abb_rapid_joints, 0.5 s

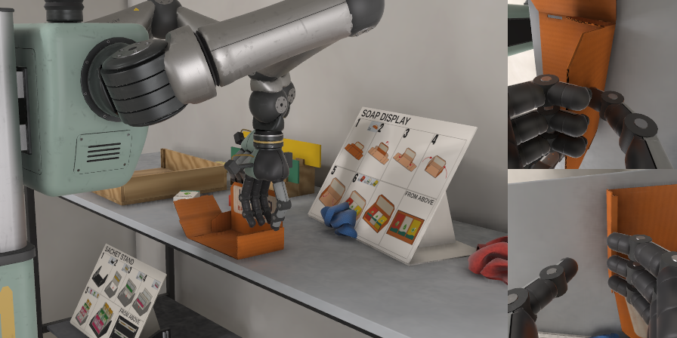R joints 113 26 -115 123 -67 10 96, 421 -98 79, 0 0 -100, 2 100 0, 27, tips 0 -23 145, 23 22 146, 0 22 147, -23 22 146. L joints 111 8 -121 83 -72 43 -20, 494 54 96, -35 0 -94, 94 0 -35, 0, tips 0 0 145, 23 -11 108, 0 -11 108, -23 -11 108. Torso joints 681. Base. Camera -469 -1183 453, 61 77 -19, 79 -62 0
T_ROB_R: MoveAbsJ [113.4,25.6,-114.7,122.6,-66.8,10.2,95.8], vmax, fine, tool0;
T_ROB_R: g_MoveTo 26.9;
T_ROB_R: Set_thumb [0.0,-23.0,144.7];
T_ROB_R: Set_index [23.0,22.1,146.3];
T_ROB_R: Set_middle [0.0,21.5,146.9];
T_ROB_R: Set_ring [-23.0,21.9,146.4];
T_ROB_L: MoveAbsJ [110.7,8.4,-120.7,82.9,-72.4,42.8,-19.9], vmax, fine, tool0;
T_ROB_L: g_MoveTo 0.0;
T_ROB_L: Set_thumb [0.0,-0.1,145.0];
T_ROB_L: Set_index [23.0,-11.1,108.2];
T_ROB_L: Set_middle [0.0,-11.1,108.2];
T_ROB_L: Set_ring [-23.0,-11.1,108.3];
Set_torso [680.8];
Set_base [0.0,0.0,0.0];

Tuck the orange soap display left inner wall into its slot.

T_ROB_R: MoveAbsJ [121.9,21.8,-113.6,117.5,-66.7,21.3,58.5], vmax, fine, tool0;
T_ROB_R: g_MoveTo 23.6;
T_ROB_R: Set_thumb [0.0,-21.4,145.1];
T_ROB_R: Set_index [23.0,19.9,146.4];
T_ROB_R: Set_middle [0.0,20.0,146.9];
T_ROB_R: Set_ring [-23.0,19.7,146.5];
T_ROB_L: MoveAbsJ [110.2,8.3,-120.9,83.0,-72.2,42.2,-19.5], vmax, fine, tool0;
T_ROB_L: Set_thumb [0.0,-1.7,144.6];
T_ROB_L: Set_index [23.0,-10.9,109.1];
T_ROB_L: Set_middle [0.0,-10.1,108.5];
T_ROB_L: Set_ring [-23.0,-9.5,109.5];
